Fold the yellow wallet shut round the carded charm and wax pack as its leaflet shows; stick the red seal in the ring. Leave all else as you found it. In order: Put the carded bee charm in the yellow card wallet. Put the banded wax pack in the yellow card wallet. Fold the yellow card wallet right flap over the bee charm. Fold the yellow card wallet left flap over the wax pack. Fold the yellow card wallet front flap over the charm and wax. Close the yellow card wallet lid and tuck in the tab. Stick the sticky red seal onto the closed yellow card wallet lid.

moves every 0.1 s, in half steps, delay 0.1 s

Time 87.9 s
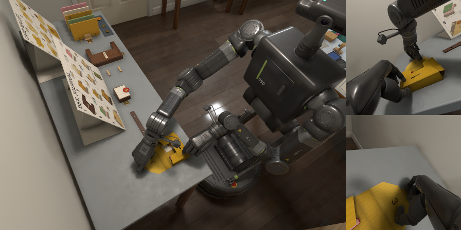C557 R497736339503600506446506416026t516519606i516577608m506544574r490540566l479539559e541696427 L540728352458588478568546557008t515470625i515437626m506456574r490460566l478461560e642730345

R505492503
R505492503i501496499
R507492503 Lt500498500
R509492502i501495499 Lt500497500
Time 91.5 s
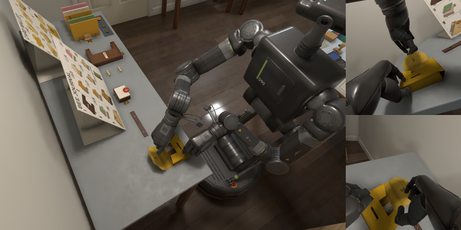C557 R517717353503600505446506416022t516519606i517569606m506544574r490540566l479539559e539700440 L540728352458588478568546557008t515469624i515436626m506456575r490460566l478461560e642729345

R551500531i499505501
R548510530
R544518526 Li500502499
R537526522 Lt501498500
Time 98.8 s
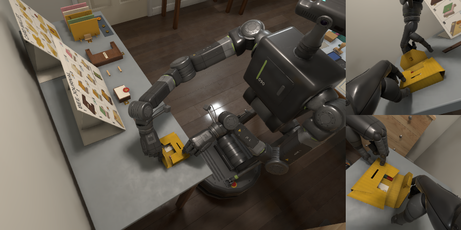C557 R505727352501599512544510411058t515498625i515597625m506544574r490540566l479539559e532684431 L540728352458588478568546557008t515470625i515437626m506456575r490460566l478461560e642730345

R518480511
R520482510 Lt500498499
R521486512 Li500504498
R523488514
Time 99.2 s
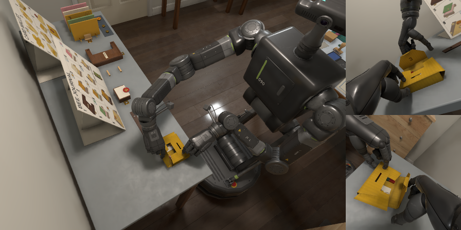C557 R508724354500599512543511410057t515498625i515596625m506544574r490540566l479539559e531685435 L540728352458588478568546557008t515470624i515437626m506456575r490460566l478461560e642730345

R523490514
R523494514500498500500
R523496512e498504521
R523498514 Li500504500
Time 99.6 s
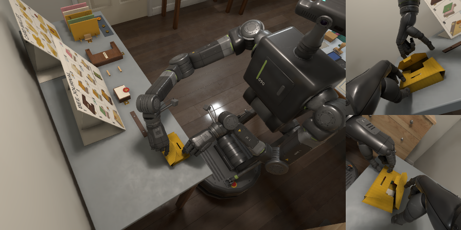C557 R512722356500599511543510410057t515498625i514596625m506544574r490540566l479539559e531687439 L540728352458588478568546557008t515470624i515437625m506456575r490460566l478461560e642730345

R518498511
hold
Lt501498500
hold
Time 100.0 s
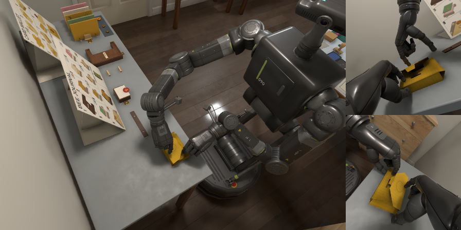C557 R515722359500599511544510411057t515498625i515596625m506544574r490540566l479539559e531687442 L540728352458588478568546557008t515470624i515437626m506456575r490460566l478461560e642730345

hold
R510494508
R519488517i501499500
R525486526
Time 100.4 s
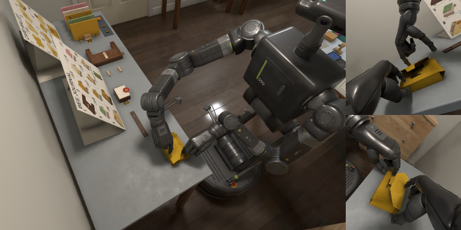C557 R516721359500599512544510411058t515498625i515597625m506544574r490540566l479539559e531688444 L540728352458588478568546557008t515470624i515437626m506456575r490460566l478461560e642730345

R526486528
R524492528
R523498524
R520504519
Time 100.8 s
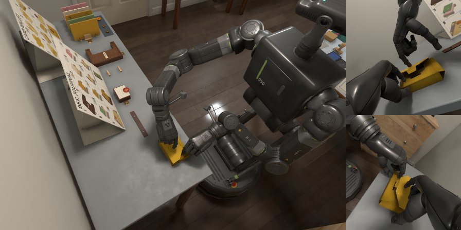C557 R521719365500599511544510411057t515498625i515596625m506544574r490540566l479539559e531689450 L540728352458588478568546557008t515470624i515437626m506456575r490460566l478461560e642730345

R517508513
Ri500501501 Lt500499500
R504502501
hold
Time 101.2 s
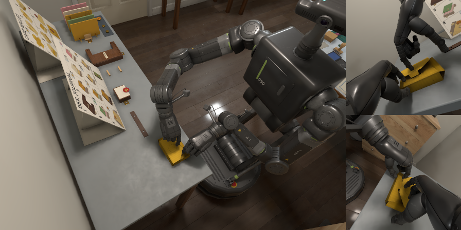C557 R523720367500599511544510411057t515498625i515596625m506544574r490540566l479539559e532691452 L540728352458588478568546557008t515470624i515437626m506456575r490460566l478461560e642730345

Li500503498
Ri500500499
L502502500
R500500498i500499499 L504502501
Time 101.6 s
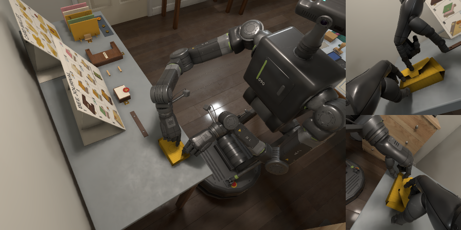C557 R523721367500599511544510411058t515498625i515597626m506544574r490540566l479539559e532691452 L540728352458588478568546557008t515470624i515437625m506456575r490460566l478461560e642730345

R498500498 Li500503500
R497500496 L506502501
hold
R500498498 L504502501
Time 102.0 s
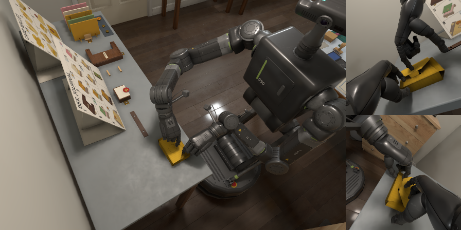C557 R523721367500599512544510411057t515498625i515596625m506544574r490540566l479539559e532691452 L540728352458588478568546557008t515469624i515436625m506456575r490460566l478461560e642730345

Lt500501500i501505499
hold
hold
hold
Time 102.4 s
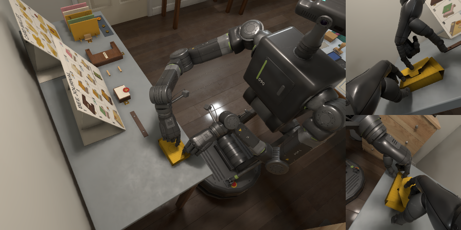C557 R523721367500599512544510411057t515498625i515596625m506544574r490540566l479539559e532691452 L540728353458588478568546557009t515470624i515436625m506456575r490460566l478461560e642730345

Ri500501501 L504500501i500505499
R500500500 L507500503
hold
R502502500
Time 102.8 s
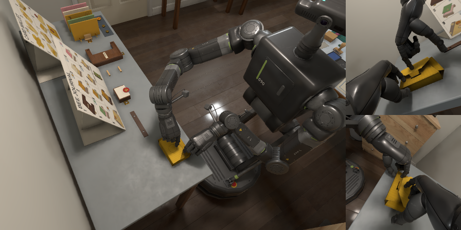C557 R522721367500599511544510411058t515498625i515597626m506544574r490540566l479539559e532691452 L541728353458588478568546557008t515470624i515438625m506456575r490460566l478461560e642730346

R502504500
R502504500
Li500503500
Ri499499499
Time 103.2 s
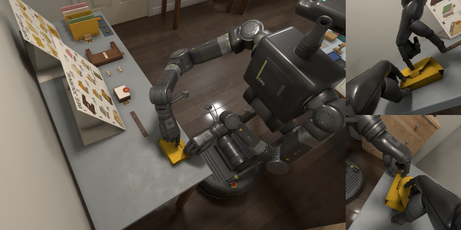C557 R522722367500599511544510411058t515498625i515597626m506544574r490540566l479539559e532691452 L541728353458588478568546557008t515470624i515438625m506456575r490460566l478461560e643730346

hold
Li500502499
R502502498
R502504500
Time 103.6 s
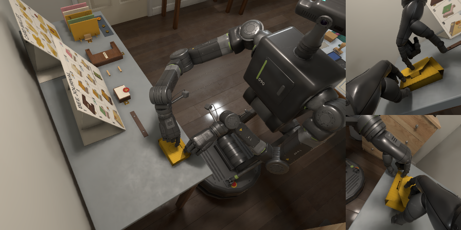C557 R523722367500599512544510411057t515498625i514596625m506544574r490540566l479539559e532691452 L541728353458588478568546557008t515470624i515438626m506456575r490460566l478461560e643730346

R502506500 Li500502499
R502506500 L500502498i500501499
R502506500
R502506500i501500500 L498500498i500501500
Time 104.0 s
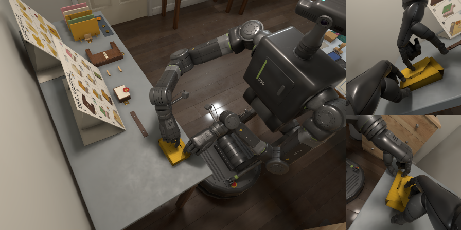C557 R523723367500599511544510411057t515498625i514596625m506544574r490540566l479539559e532692452 L541728353458588478568546557008t515470624i515438625m506456575r490460566l478461560e642730346

R502506502 L498500498
R502508502
hold
Ri501500501 Lt500499500i500499500
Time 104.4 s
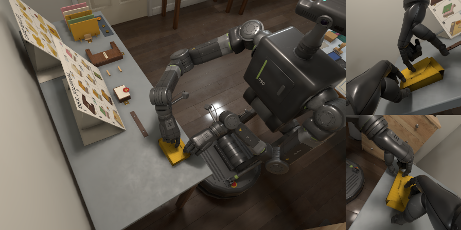C557 R523724367500599511544509410057t515498625i515596625m506544574r490540566l479539559e532692452 L541728353459588478568546557008t515470624i515438625m506456575r490460566l478461560e642730346

hold
hold
hold
R503496507488500500500i501498500 L500502498i499499501
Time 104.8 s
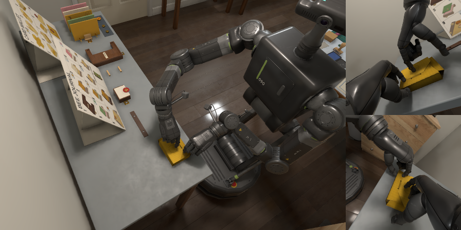C557 R523724367500599510544509410057t515498625i514596626m506544574r490540566l479539559e532692453 L541728353459588478568546557008t515470625i515437625m506456575r490460566l478461560e642730346

R503490516475500499500t500506499i501493497
R499494518466500494500t500509495i500489491 L500504498
R497506515467498488500t500510491i500494495
R496518511469498485500t500504494i500497494
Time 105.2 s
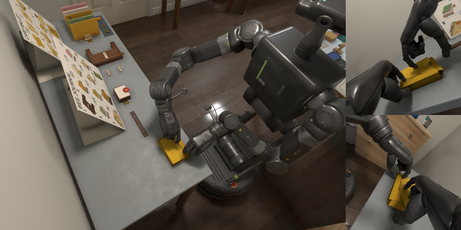C557 R523723369505599491544490411042t515507621i515585619m506544574r490540566l479539559e536697462 L541728353458588478568546557008t515470624i515436626m506456575r490460566l478461560e642730346

R495524505468500484500t500502495
R500524500468502484500t500503500i500496499
R503520495471500485500t499501498i500500499
R508512488480500492500 Li500500499
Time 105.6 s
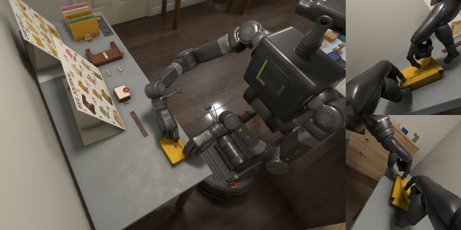C557 R523728369515594470541466415038t515510617i515583617m506544574r490540566l479539559e542704467 L540728353458588478568546557008t515470624i515436626m506456575r490460566l478461560e642730346

R511506482
R514502477
R514500477 Li500501500
R512498479
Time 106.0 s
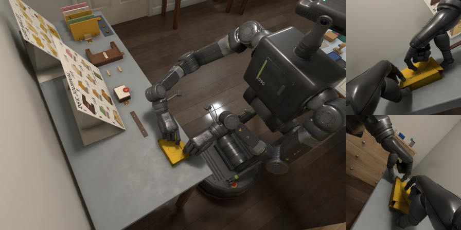C557 R525729366517593466541463417040t515509615i515584616m506544574r490540566l479539559e544706465 L540728353458588478568546557009t515470624i515436625m506456575r490460566l478461560e642730346

R511498482
R508500488t501500500
R503500495 Li500502500
R497500505
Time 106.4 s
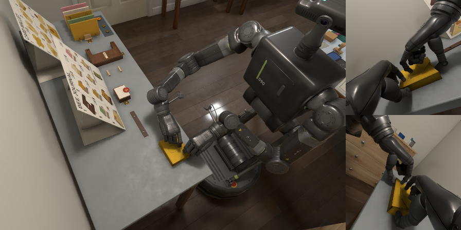C557 R527729363516593467541463417040t515509615i515584616m506544574r490540566l479539559e544706463 L540728353458588478568546557008t515470624i515436625m506456575r490460566l478461560e642730346

R490498514
R486494523502500502500
R484490525507500503500
R491490516
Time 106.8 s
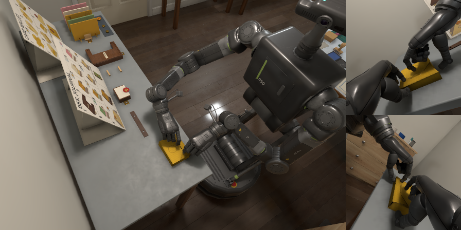C557 R525728366516593467541464416040t515509615i515584616m506544574r490540566l479539559e543705465 L540728353458588478568546557008t515470624i515436626m506456575r490460566l478461560e642730346

hold
hold
hold
R486470513504512501500t500505493i500495493 L522490490497512505500t500505500i500497500
R471444530508524500500 L541476480494524511500t500511500i500489499
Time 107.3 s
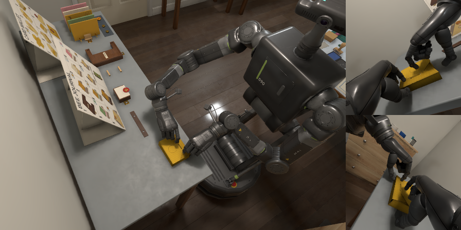C557 R524727368515594469541466416040t515509615i515584616m506544574r490540566l479539559e542704466 L540728353458588478568546557008t515470624i515436626m506456575r490460566l478461560e642730346

R453444554510532500500t500505493i500496493 L544472472493534518500t500515500i500483499
R441468568512536498500t501504496i501497497e493466562 L534476465493536518500i500487500e572472397
R433486578514538497500t501504499i501496498m500500499r500500499 L526484463493536518500e569460391
R429490578514538497500t500502499i500499499m499500500r500500501 L521486461493534518500
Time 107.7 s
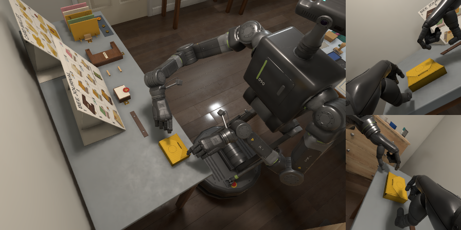C557 R513719379509596474521472406029t516516607i516577608m506544574r490540566l479539559e540697478 L548723347445582484573556538031t515484625i515421625m506456575r490460566l478461560e658725325

R429492578512536500500t500501500r500500501 L521488459495536517500t500501500
R429490578512536500500i500501500m500500501 L521488459495536517500i500501500
R429490578512536500500 L521488459493536518500
R427488579514538499500 L521490459493534518500
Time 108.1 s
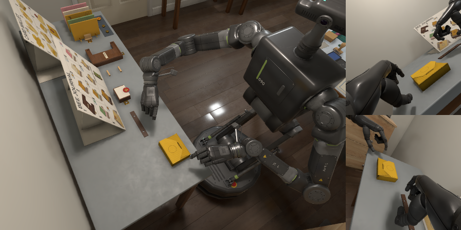C557 R499717395504598480496480402028t516518607i516577607m506544574r490540567l479539559e541692488 L551721340433574496573566517032t515486624i515420625m506456575r490460566l478461560e671713308

R427490579514538499500 L519488460493536518500
R429490578512538500500 L519488460493536518500
R429490578512536500500 L519488460493536518500
R429490578514536499500 L517490462493534518500
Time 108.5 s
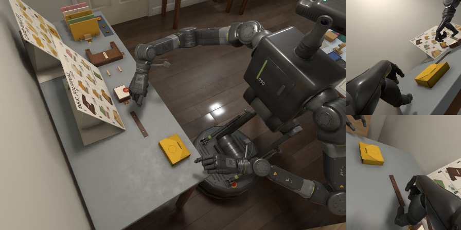C557 R486716409501599487473488404028t516518607i516577607m506544575r490540567l479539559e541688493 L554718333426567507567574499032t515486624i515421625m506456575r490460566l478461560e679705301

R427490579514538499500 L512492475496522511500
R429492576512538500500 L506496489499510504500
R437510567510532500500
R451526554510524500500
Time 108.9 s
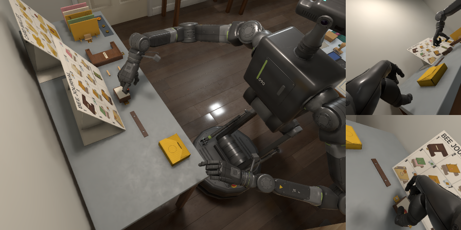C557 R470714427500600496447497415028t516518607i516577607m506544575r490540567l479539559e540682496 L556717329423562518560579486032t515486624i515421625m506456575r490460566l478461560e683702299

R473526529506514499500
hold
R500500500
hold
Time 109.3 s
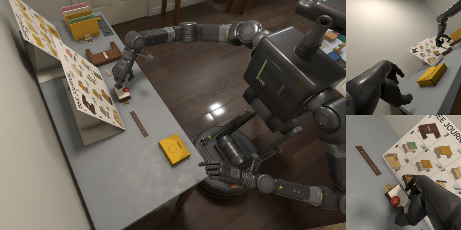C557 R465718432501600500440500420028t516518607i516577607m506544575r490540567l479539559e540683496 L556717329423562518560579486032t515486624i515421625m506456575r490460566l478461560e683702300

hold
hold
hold
L502498500
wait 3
R500530498
R497558496
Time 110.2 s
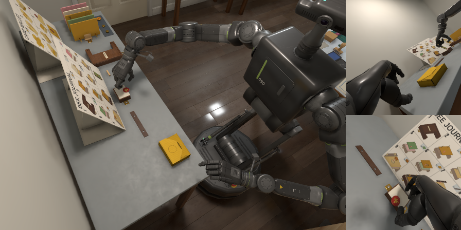C557 R465718432500600500440500420028t516518607i516577607m506544575r490540567l479539559e540683496 L557717329423562518560579486032t515486624i515421625m506456575r490460566l478461560e683702300

R499564496
R498542498
R500520500
R502506500
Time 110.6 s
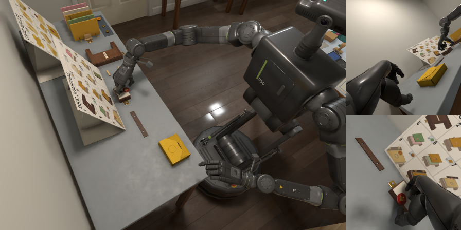C557 R464729432500600500440500420028t516518607i516577607m506544575r490540567l479539559e541687494 L556717329423562518560579486032t515486624i515421625m506456575r490460566l478461560e683702300

Ri500500501
hold
Ri500499501
Rt501506500i500495501
Rt501511500i501490501
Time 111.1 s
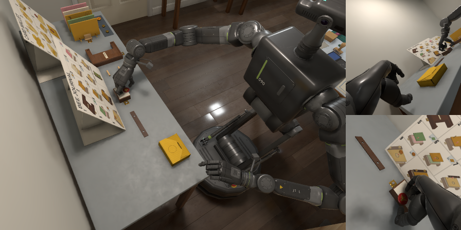C557 R464729432500600499440499420026t516519607i516576607m506544575r490540567l479539559e541687494 L557717329423562518560579486032t515486624i515421625m506456575r490460566l478461560e683702300

Rt501508500i501493501r500500499
Rt500500499i500499499m500500499
Rt500500499i500501499m500500497r500500497l500500498
Rt500500499r500500497
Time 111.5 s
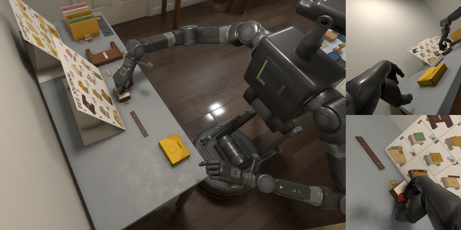C557 R464729432500600500440500420017t517525606i517570607m506544574r490540566l479539559e541687495 L557717329423562518560579486032t515486624i515421625m506456575r490460566l478461560e683702300

Rt500503499i500497500m500500497r500500497l501500497
Rt500504499i500496500m500500497r500500497
Ri500497500m500500497r500500497l501501498
Rm500500497l500501498
Ri500497500r500501498
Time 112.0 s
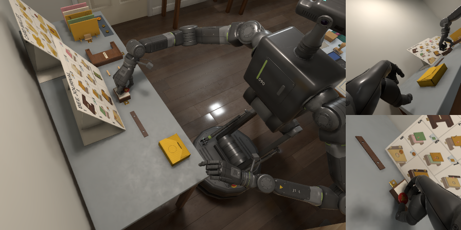C557 R464730432500600500440500420016t517525606i517568607m506544569r490540562l479539556e541687495 L557717329423562518560579486032t515486624i515421625m506456575r490460566l478461560e683702300

hold
Rt501504499
R500500500
hold
R500498500
R500494500
R500490500
R500482500
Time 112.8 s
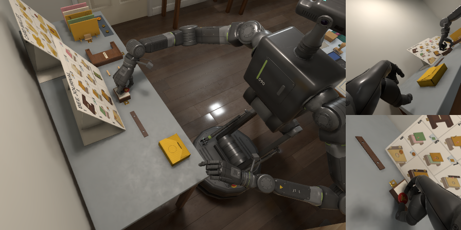C557 R464729432500600500440500420015t517526606i517568607m506544568r490541560l479540554e541687495 L557717329423562518560579486032t515486624i515421625m506456575r490460566l478461560e683702300

R500476500t500505499i501496498m500500499
R511466484i501495498m500501498r500501498l500501499
R531456458t500503499i501496498l500501498
R551458434i500497499m500500499l500501499
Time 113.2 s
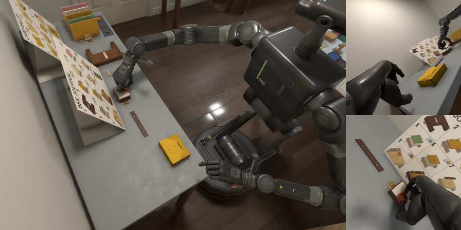C557 R465724430500600500440500420015t517526607i517568607m506544566r490542559l479541554e541685495 L556717329423562518560579486032t515486624i515421625m506456575r490460566l478461560e683702300

R566472417
R572488405r500500501e494510481
R573494403t501504499i501496499r499500500
R572494405t501505498i501495498m500500499r499501499l500500499
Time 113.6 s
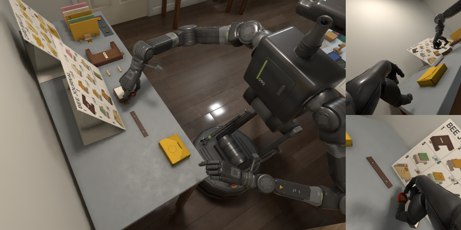C557 R476720416500600500440500420015t517526606i517568607m506544566r490542558l478541553e540686493 L557717329423562518560579486032t515486624i515421625m506456575r490460566l478461560e683702300

R575494403m500501498
R573494403t500506498i501494498r500501498l500500498
R574494405m500501498
R574494405t500507498
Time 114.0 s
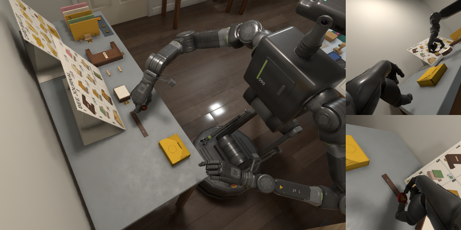C557 R491719397500600500440500420015t517526606i517568607m506545564r490543557l478541552e538691484 L557717329423562518560579486032t515486624i515421625m506456575r490460566l478461560e683702300

R574494405t500505499i500495498
R574494405i501495498
R574496405t500503499i500497499m500499501
R572494405m500499502r500500501l501500501
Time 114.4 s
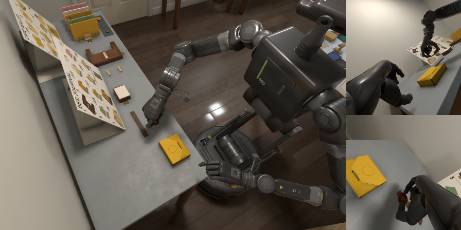C557 R506718378500600500440500420015t517526607i517568608m506545563r490543556l478541551e537696470 L557717329423562518560579486032t515486624i515421625m506456575r490460566l478461560e683702300

R572494405m500499503r500499502l501500502 L500498502
R565506415
R555524433
R537530457
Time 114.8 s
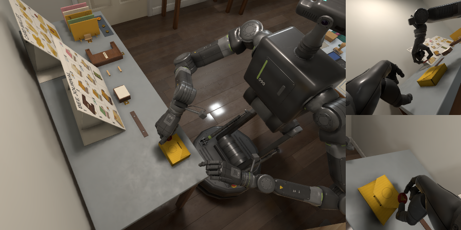C557 R519718359500600500440500420015t517526607i517568608m506544566r490542558l479541553e537699452 L557717328423562518560579486032t515486624i515421625m506456575r490460566l478461560e683702300

R517518481
hold
hold
hold
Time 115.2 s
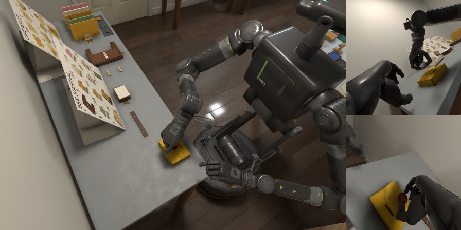C557 R524722354500600500440500420015t517526607i517568608m506544566r490542558l479541553e540701447 L557717329423562518560579486032t515486624i515421625m506456575r490460566l478461560e683702300

hold
hold
hold
R499500504
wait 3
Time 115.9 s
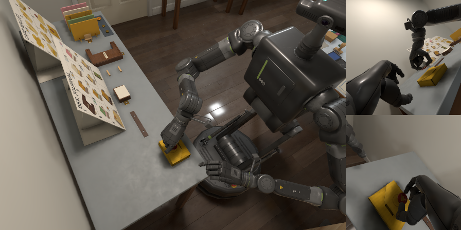C557 R524722354500600500440500420015t517526607i517568608m506544566r490542558l479541553e540702448 L557717328423562518560579486032t515486624i515421625m506456575r490460566l478461560e683702300

R498518502
R496538503
R496542503
R496528503
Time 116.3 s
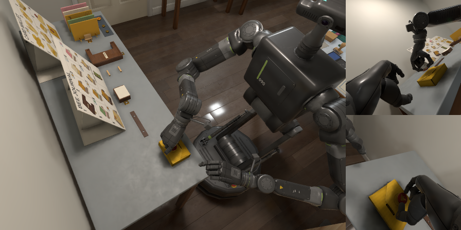C557 R524725354500600500440500420015t517526607i517568608m506544566r490542558l479541553e541703448 L557717328423562518560579486032t515486624i515421625m506456575r490460566l478461560e683702300

hold
R500504502
Ri501496499m500500501r500500501l500499501
Rt501505499m500500499r500501500
